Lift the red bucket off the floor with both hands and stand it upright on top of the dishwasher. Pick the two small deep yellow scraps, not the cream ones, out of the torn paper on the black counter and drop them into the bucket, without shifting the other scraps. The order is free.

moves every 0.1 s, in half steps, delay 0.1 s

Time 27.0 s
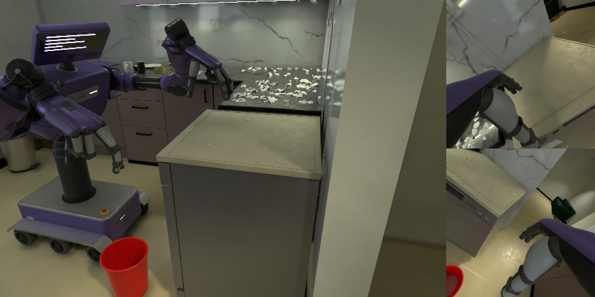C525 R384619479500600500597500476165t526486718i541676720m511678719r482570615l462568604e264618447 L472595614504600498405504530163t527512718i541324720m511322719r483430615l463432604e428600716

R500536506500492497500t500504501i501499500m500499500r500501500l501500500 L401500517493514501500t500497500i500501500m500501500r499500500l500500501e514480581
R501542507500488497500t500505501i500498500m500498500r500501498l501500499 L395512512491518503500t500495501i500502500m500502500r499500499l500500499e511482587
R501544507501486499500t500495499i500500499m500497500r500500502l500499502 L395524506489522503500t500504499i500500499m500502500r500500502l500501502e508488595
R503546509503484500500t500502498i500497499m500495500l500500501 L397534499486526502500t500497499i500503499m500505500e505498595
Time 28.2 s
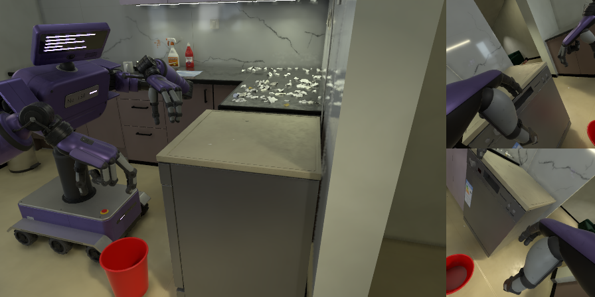C525 R388651487499600502599500516134t527501718i541661719m511662719r483571616l462568604e249626448 L421628604510593466437533570137t526501718i541339719m511338719r483430616l462432604e426626756

R501566518503478497500t500513501i500493501m500494500r500500496l501500497 L453592465486528494500t500497500i500504500m500505500
R498566518502478496500t499504500i500494500m500495500r500500501l501500500 L456594465489526494500t500495500i500505500m500505500e464596537
R495568518500478494500t500503500m500495500r500500502 L456594465489526494500t500498500i500505500m500504500e462586536
R494572517500478494500t500502500r500500501l500500501 L460594466490524493500t500494500i500505500m500505500e461582532
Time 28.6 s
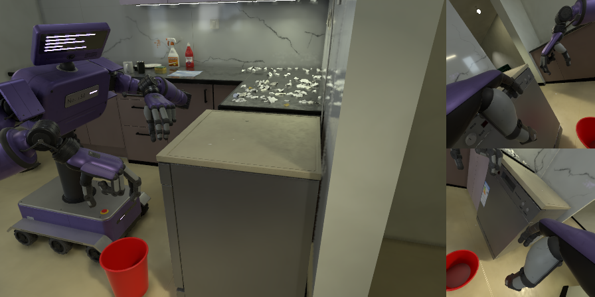C525 R389668492502600503593498536120t526509718i541654719m511655719r483570616l463568604e246631450 L410651594508590457457542580124t526495718i541345719m511344719r483430616l462432604e420643762

R491576517500478494500t500513500i500495500m500493499r500501495l500501496 L461598468492522491500t500499500i500501500m500502500e461576526
R487578518500478494500t500502499m500495500r499500500l500500501 L461596468493522493500t500492500i500504500m500505499r500499496l501499497
R483580519500478492500t500502499i501496500m500496500r500500502l501499502 L461596468496522493500t500496500i500505500m500505500r499500500l501500500
R481584518500476492500t500502500i500497500m500497500r500500502l501499501 L464598468499520493500t500491499m500505500r500500501
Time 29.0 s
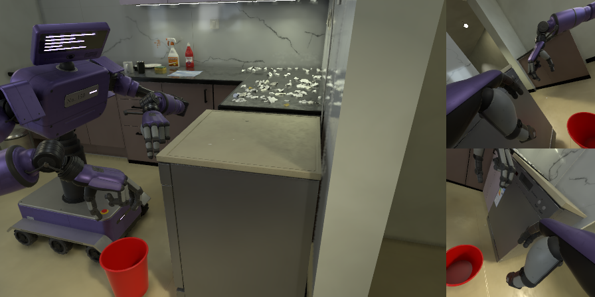C525 R388683496506600503586493550110t526514717i541650719m511650719r482570615l463568604e240636452 L404669588507589455472546585112t526488718i541350719m511350719r483430614l463431602e414655763

R476586518500474492500t500503500i500497500m500497500r500500501l501500500 L463598469499520493500t500498499i500505500m500504500r500500502
R473586518499474490500t500506500i500497500m500497500r500500499l500500499 L463596469500518492500t500497500i501505500m500505500l500500501e485532493
R467588520499474487500t500514500i500493500m500493500r500501495l500501496 L462596472502518493500t500496500i501505500m500505500
R461590520499474487500t500504500i500495500m500495500r500500501l500500501 L461596471504518493500t500495500i500505500m500505500
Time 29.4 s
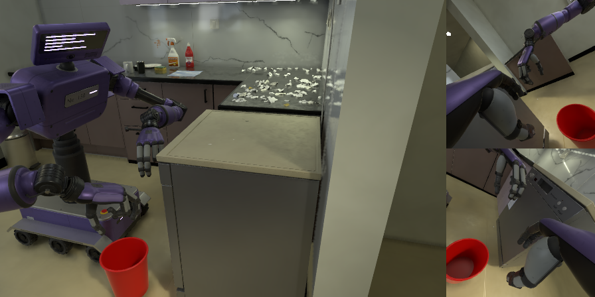C525 R382705501516599505571485569091t527526718i541643719m511643719r483571612l462569601e232644456 L395693580506590456490544589099t526482718i542356719m511357719r483430616l463432604e411662761

R458590520499474487500t500501500i500495500m500495500r500500502 L463596472504516493500t500496500i500504500m500504500
R456588520497474489500t500502500m500498500r500500502l501500502 L462594472503516492500t500495500i500505500m500505500
R456586520496476487500t500502500i500497500m500497500r500500501l501500500 L461596474503516492500i500504500e491522473
R456582520499476487500t500504500r500500499l501500499 L464598474503514492500t500496500i500505500m500505500e491520470
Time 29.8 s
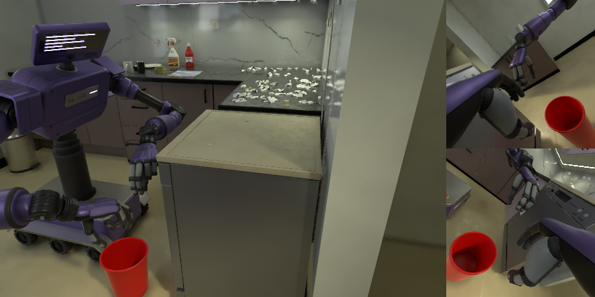C525 R375721504527596507556478580087t527527718i541640719m511640719r483571615l463568604e221655464 L388712575506591459503541591089t526477718i542362719m511362719r483430616l463432604e410666754

R456580520499476487500t500511499i500493500m500493499r500500496l500501496 L465598475500514492500t500496500i500504500e487524471
R457578519497476489500t500504500i500495500m500496500r500500501l500500501 L467598474497514491500t500496500i500505500m500505500e485526473
R460578519497478491500t500502500i500495500m500496501r500500502l500500502 L471600475496514493500t500496500e484526474
R467578518499482493500t500501501i500495500m500496501 L474602478496514493500t500496500i500505500m500505500e482528473
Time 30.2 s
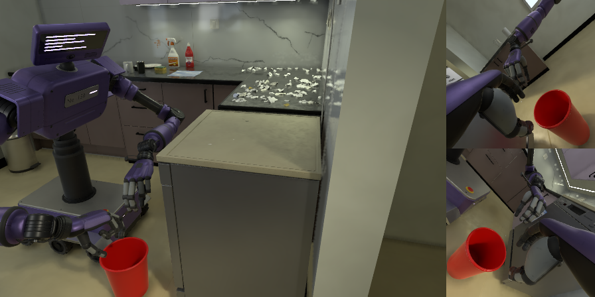C525 R366738508538592512538473589075t526533717i541634719m511635719r483570615l462568604e212666475 L381734569508591458516540590079t527473718i542367720m511367719r483430616l463432604e407671747

R473576515500484494500i500495500m500495500 L479600481494510494500t500496500e479528475
R477574511500488497500t500504500i500495500m500495500 L481594485494508494500t500496500i500505500m500505500e478528477
R486564508499492499500t500504500i500496500m500495500 L489580491496506496500t500496500i500504500m500504500e479526481
R491556505500494500500t500506499m500497500r500500498l501500498 L492566494497504497500t500492500i500505500m500505500e483522483
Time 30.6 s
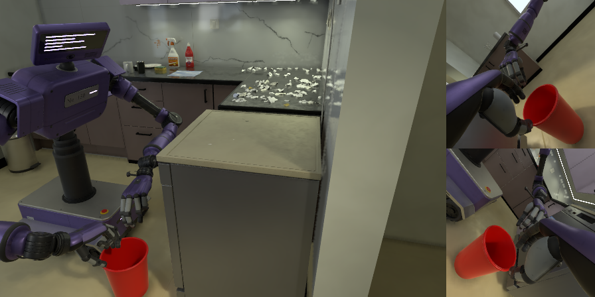C525 R362754510543589516527470591065t527536718i541627719m511628719r483571616l462569604e211675482 L377754565508589455524542588068t527468718i542373719m511373719r483430616l463432604e402677743

R494544503t500502500i500497500m500497500r499500500l501500500 L497552497t500496500i500504500m500504500e488516487
R496530501t500504499m500497499r500500499l501500500 L500534500t500496500e490512490
R499514501t501513498i500493499m500493498r500501496l500501497 L499516501t499500500m501500500e496504493
R500502500t500502500i500499500m500499500r500500501l501500500 Lt500495499i500503499m500502499r500500498l501500498e502498493
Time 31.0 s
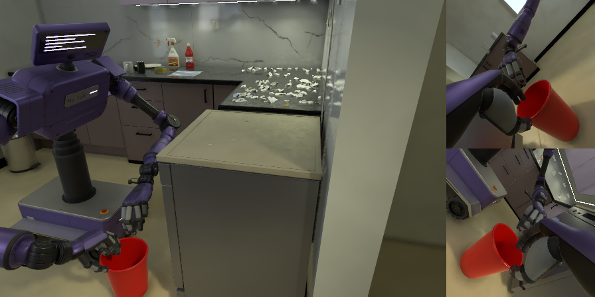C525 R361762511542589517526470592048t527547716i541621719m511622718r483571613l463569602e213678484 L377762564508589455525542587059t526463718i542377719m511377719r483430616l463432604e400680742

Rt500507499i500496499m500496499r500500498l500500498 Lt500497500i500499500m500500501r499500500l501500500
Rt499494501i500502500m501502501r500500503l500499502 Lt500497500i500501500m500501500r500500499l501500500
Rt499495501r500500502 Lt500493499i499503500m500503499r500499496l500499497
Rm500502501 Lt499500500i500499500m500499500r500500501l500500501
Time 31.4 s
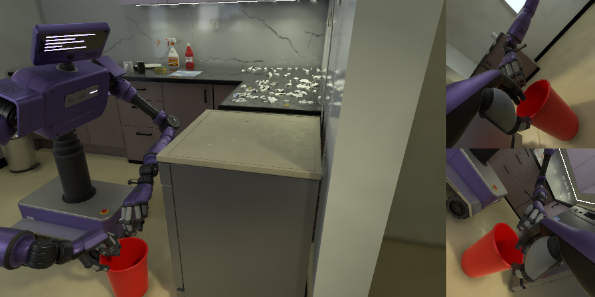C525 R361762511542589516526471592053t526543717i541622719m511623719r483571615l462568604e213678483 L377762565509589455525542587052t527458717i541379719m511378719r483429614l463431603e400681742

R497496500i500501501l501500501 L497498500i500498500r500500502
L497496500t500503501m500498501
L497496500
R499498501
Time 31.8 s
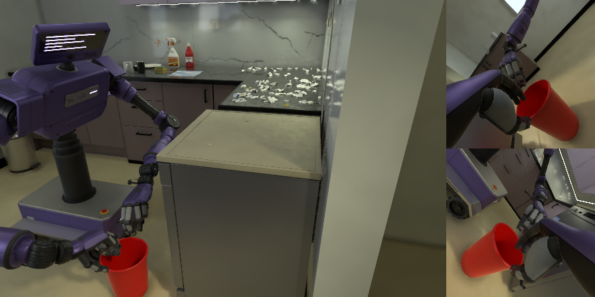C525 R361762511542589516526471592056t526541718i541623720m511623719r483571616l463568604e213678483 L377762564509589455525542587056t526459718i541377719m511377719r483430616l463432605e400681742

hold
hold
R497518500 L496518498
R496538498 L496540496
R496556498 L494558494
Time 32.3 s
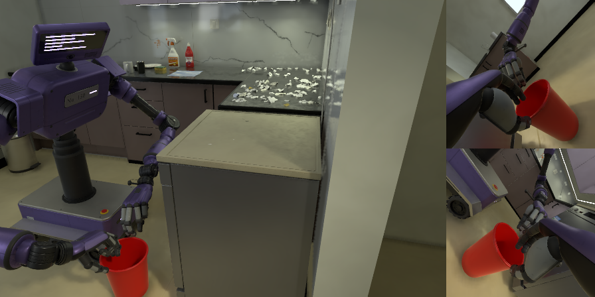C525 R360766511541590517526471592056t526541718i541623720m511623719r483571616l463568604e214679485 L377766564509589455525542587056t526459718i541377719m511377719r483430616l463432605e398682740

R497558497 L496560496
R497554497 L494556497
R497548497 L496548498
R497536500 L497534497
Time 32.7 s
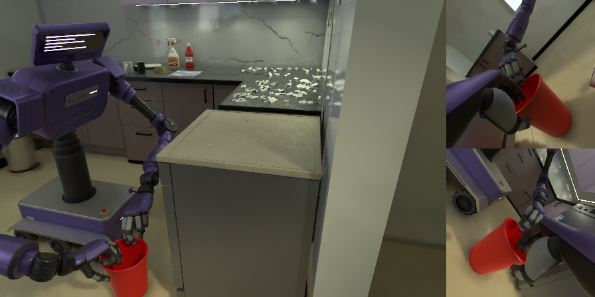C525 R360778510542589518526470592056t526541718i541623720m511623719r483571616l463568604e217686489 L376778563508589455525542587056t526459718i541377719m511377719r483429616l463432605e395686737

R496524498 L497526500
R497512500 L497512500
L499504501
hold
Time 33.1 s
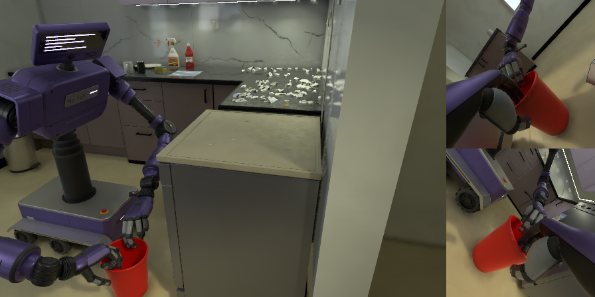C525 R360782510542589517526470592056t526541718i541623720m511623719r483571616l463568604e217687491 L376782562508589455525542587056t526459718i541377719m511377719r483429616l463432605e393688736

Rt500505500i500495500m500496500 Lt500495500i500503500m500505500
Rt500506500i500494500 Lt500494500i500504500
Ri500494500m500496500 Lt500494500i500504500m500506500
Rt500504500i500494500m500496500 Lt500496500i500504500m500506500
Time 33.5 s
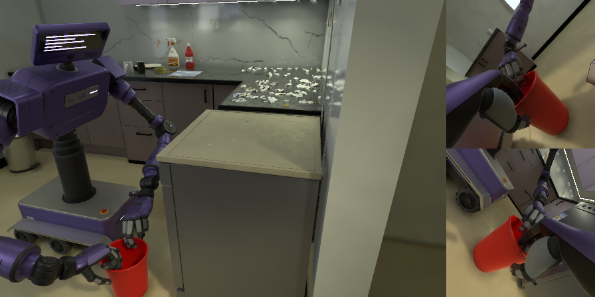C525 R360782510542589516526471592046t526546718i541617720m511619719r483571616l463568604e217687490 L376782562509589455525542587045t527453718i541381719m511382719r483429616l463432605e393688736

Rt500504500i500494500m500496500 Lt500496500i500504500m500506500
Rt500504500i500494500m500496500 Lt500496500i500504500m500506500
Rt500504500i500494500m500496500 Lt500496500i500504500m500506500
Rt500504500i500494500m500496500 Lt500496500i500504500m500506500
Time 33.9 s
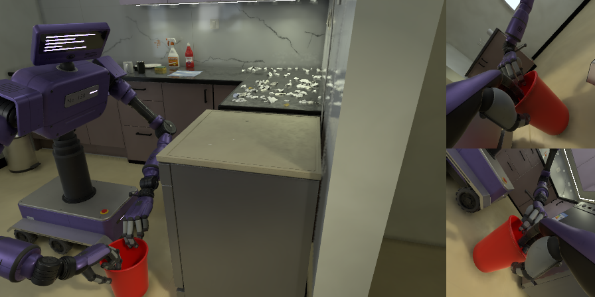C525 R360782510542589517526471592034t526551718i541609720m511614719r483571616l463568604e217687490 L376782562509589455525542587034t527448718i541386719m511390720r483429616l463432605e393688736

Rt500505500i500494500m500496501 Lt499495500i500504500m500506500
Rt500505500i500494500m500496501 Lt499495500i500504500m500506500
Rt500505500i500493500m500495500 Lt500495500i500504500m500506500
Rt500505500i500493500m500494500 Lt500495500i500504500m500506500
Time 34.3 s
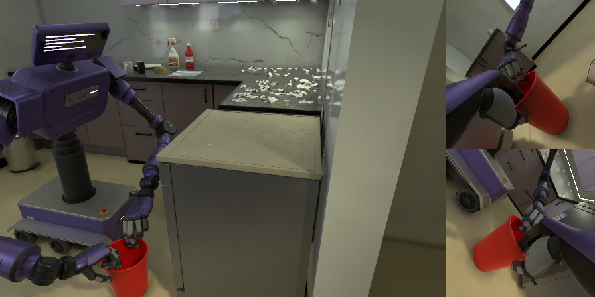C525 R360782510542589517526471592021t527557718i541601720m511608720r483571616l463568604e217687490 L376782562509589455525542587021t526442718i541392719m511398720r483430616l463432605e393688736

Rt500505500i500493500m500494500 Lt500495500i500504500m500506500
Rt499505500m500494500 Lt500495500i500504500m500506500
R499498499t499505500i500499499m500494499 Lt500495500i500504500m500506500
Rt500505500m500494500 Lt500495500i500505500m500501499
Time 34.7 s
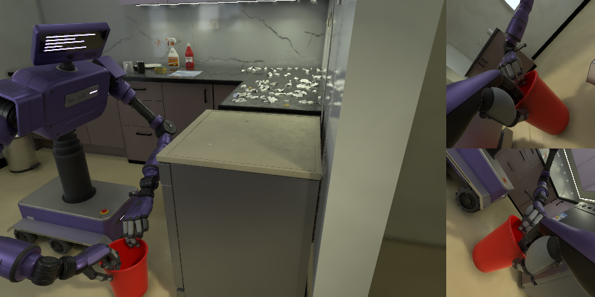C525 R360782510542589517526471592009t526564718i542597720m511600720r483571616l463568604e217687490 L376782562509589455525542587009t527436718i541397719m511405720r483430616l463432605e393688736

Rt500505500m500499500 Lt500495500i500505500
Rt500505500 Lt500495500i500505500
Rt500505500 Lt499500500i500505500
Rt500502499i499498499m500497499 Li500505500
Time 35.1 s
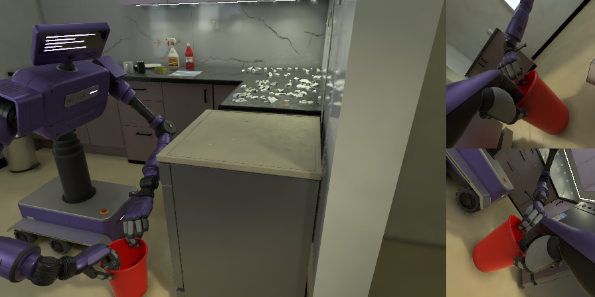C525 R360782510542589517526471592002t526570718i542597720m511600720r483571616l463568604e217687490 L376782562509589455525542587003t526432718i541403719m511403720r483430616l463432605e393688736

Rt501508496i499494498m500493497r500500496l500501497 Lt500501499i500505500
Rt502517493i498489496m500489495r500500495l501501495 Lt501493498i500502499m500504498r500500499l501500499
Rt502524491i497487495m499487494r500500495 Lt502483495i498506497m499508496r500500496l501499496
Rt502522492r500500495l501501496 Lt502475492i497510495m499512494r500500495l501499495
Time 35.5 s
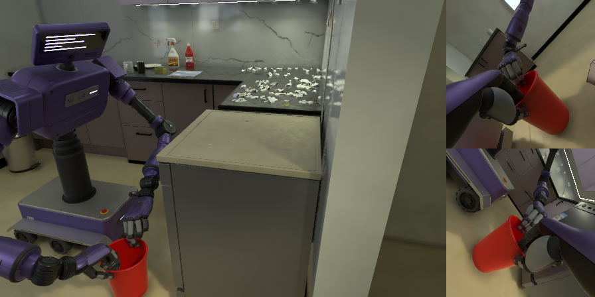C525 R360782510542589517526471592000t527573716i541595719m511597719r483571611l463569600e217687490 L376782562509589455525542587000t527430717i542406719m511403720r483430614l463432603e393688736

Rr500501495l501501496 Lt502474491i497512495m499514493r500500495l501499496
Rr500501495l501501496 Lt503476491r500500495l501499496
Rr500501495l500501496 Lr500499495l501499496
Rr499501495l500501496 Lr500499495l501499496
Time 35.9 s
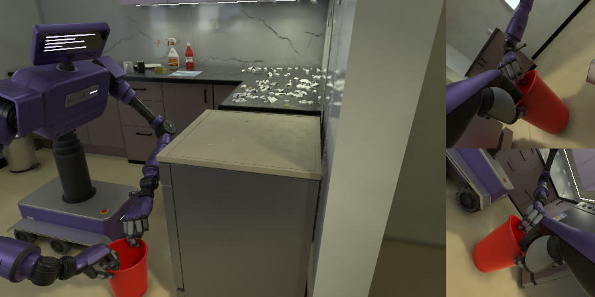C525 R360782510542589516526471592000t526573716i541595719m511597719r483571604l463571594e217687490 L376782562509589455525542587000t526428717i541406719m512403719r483429607l463430596e393688736

Rr499501495l500501496 Lr499499495l500499496
R499496501 L497494500r499499495l500499496
R499486501r500502497l500501497 L497484500r499499495l500499496
R500472500 L499472501
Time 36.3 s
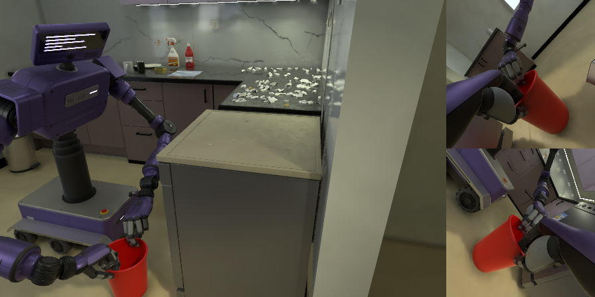C525 R360781510542589516526471592000t526573716i541595719m511597719r483572600l462572590e217686490 L376781562509589455525542587000t526428717i541406719m512403719r483428601l462428592e393688736

R501452501 L499452501t502476491r500498497l500499497
R501436501500498500500r499503499l500501500 L497436503499498501500
R506416503500496500500e508470468 L496416507499496501500r500497499l500499499
R507402507500494500500e512466461 L494402511500496500500
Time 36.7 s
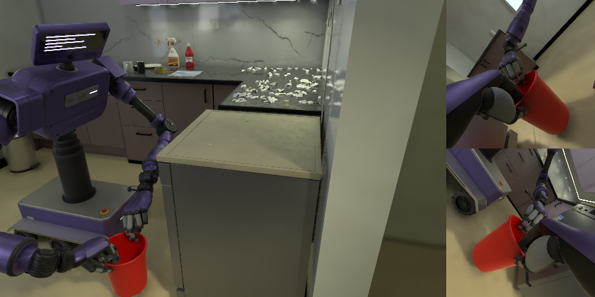C525 R361768510541590516525472592000t526573716i541595719m511597719r482575598l461573589e214681485 L376768563509589455523542588000t526428717i541406719m512403719r483426598l461427589e395686741

R511392509501494499500e517466459 L495392513500496500500
R511392509503492500500 L497390514500494500500
R512390510503492500500 L498390516499494501500e518478519
R514388512504492499500 L497392517499494501500e521474516
